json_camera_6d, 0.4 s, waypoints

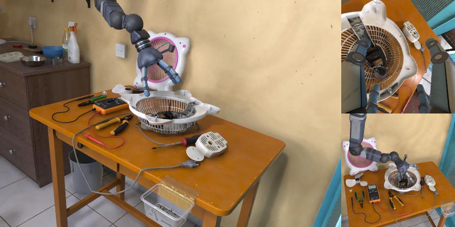R -34 -102 1018, 40 91 11, -57 34 -74, 150, tips 0 -86 147, 86 0 147, 0 86 147, -86 0 147. Base. Camera 1310, 10 -91 -39
{"arm": {"position": [-0.034, -0.102, 1.018], "rotation": [0.712, -0.237, -0.661, -0.574, 0.344, -0.743], "gripper": 0.150, "thumb": [0.000, -0.086, 0.147], "index": [0.086, 0.000, 0.147], "middle": [0.000, 0.086, 0.147], "ring": [-0.086, 0.000, 0.147]}, "base": [0.000, 0.000, 0.000]}

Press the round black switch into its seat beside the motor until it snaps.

{"arm": {"position": [-0.033, -0.073, 1.041], "rotation": [0.896, -0.333, -0.294, -0.168, 0.360, -0.918], "gripper": 0.150, "thumb": [0.000, -0.086, 0.147], "index": [0.086, 0.000, 0.147], "middle": [0.000, 0.086, 0.147], "ring": [-0.086, 0.000, 0.147]}, "base": [0.000, 0.000, 0.000]}
